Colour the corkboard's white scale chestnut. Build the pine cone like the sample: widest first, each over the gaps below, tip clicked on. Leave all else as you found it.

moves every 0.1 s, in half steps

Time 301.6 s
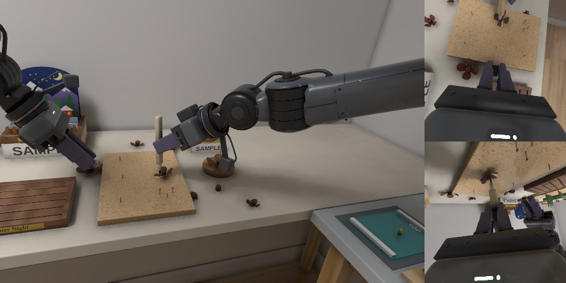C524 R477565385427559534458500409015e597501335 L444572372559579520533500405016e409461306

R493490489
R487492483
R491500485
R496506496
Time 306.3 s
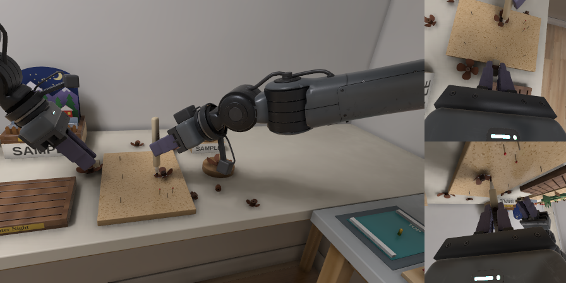C524 R476565382427559534458500409015e597502333 L444572372559579520533500405016e409461306

R504504500
R506504502
R508504505
R510502505
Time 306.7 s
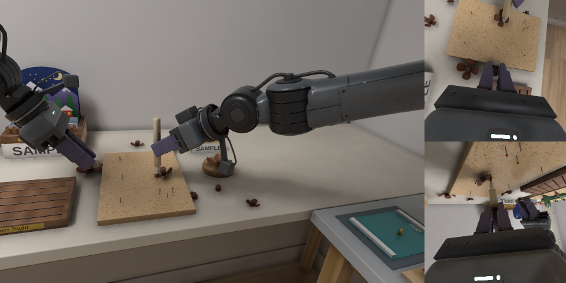C524 R477565382427559534458500409015e597502334 L444572372558579520533500405016e409461306

R508502505
R504500502
R502496502
R500490500
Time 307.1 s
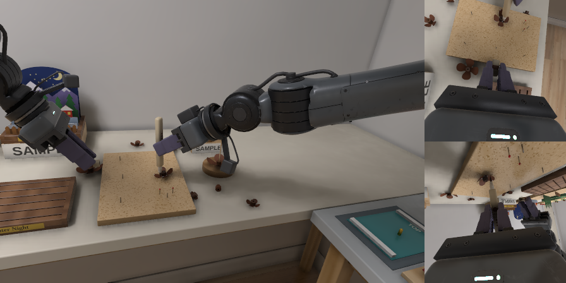C524 R478564383427559534458500409015e598502334 L444572372559579520533500405016e409461306

R498488500
R498488500
R500488500
R500488500
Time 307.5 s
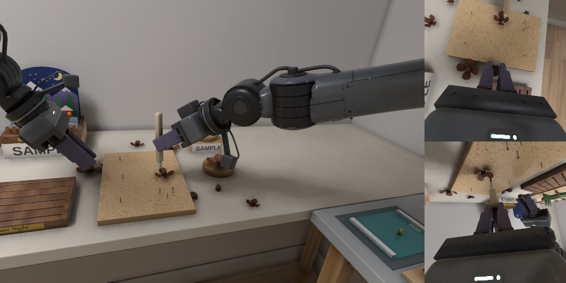C524 R478562383427559534458500409015e599502333 L444572372559579520533500405016e409461306

hold
hold
hold
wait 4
R500488500
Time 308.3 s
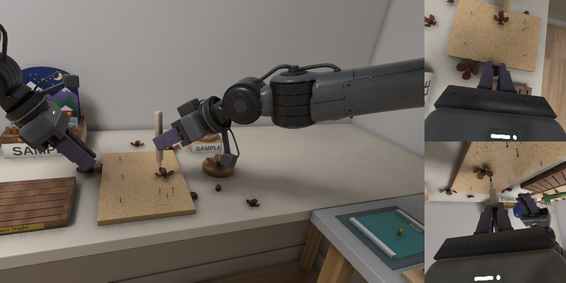C524 R478561383427559534458500409015e599502333 L444572372559579520533500405016e409461306

R502474500502498500500
R510464501510490495500
R520462502521478488500
R534472505540462477500
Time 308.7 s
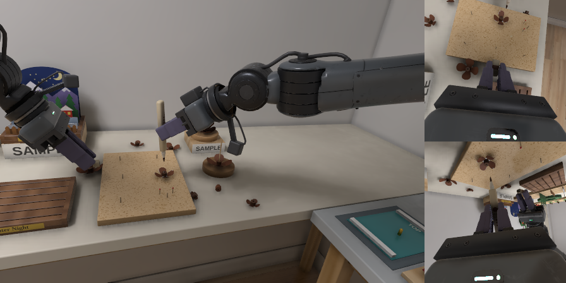C524 R480554383427560533466509407015e604501336 L444572372559579520533500405016e409461306

R546484506555446470500
R554490504559438467500
R556492505561436467500 L502500500
R556492505561436469500 L510494505500502500500
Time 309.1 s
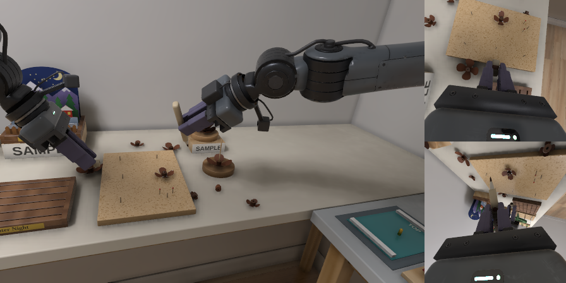C524 R491551384428564528514553416015e617496351 L444572372559579520533500405016e409461306

R556490503561434469500 L523488510500506502500
R556490505561434469500 L547478518500512502500
R554492506561434471500 L566468523500518500500
R554492504558432473500 L580460529500522502500
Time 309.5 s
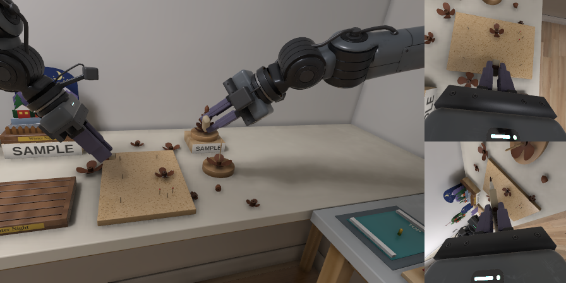C524 R503549385431568524560573466015e628487365 L454567376559579515525500403016e409461310

R556490505558430473500 L586456533500524502500
R556490505558430473500 L588454533500524502500
R554490504556430474500 L590454533500524502500
R554492504556428476500 L590456531500524502500
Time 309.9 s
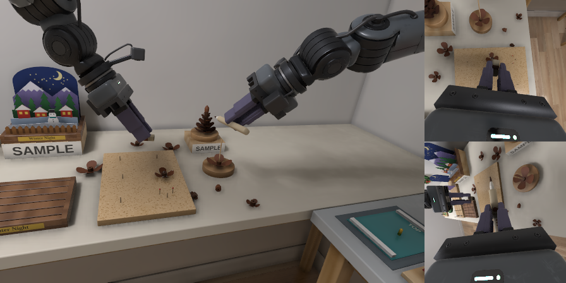C524 R515547386434573519574558534015e637476375 L473557383560580504507501400016e413460320

R556490506556426478500 L590456533500522500500
R556490505554424478500 L588454533500522500500
R554492504552426478500 L586456531500524502500
R548492506548432482500 L578462526500522502500
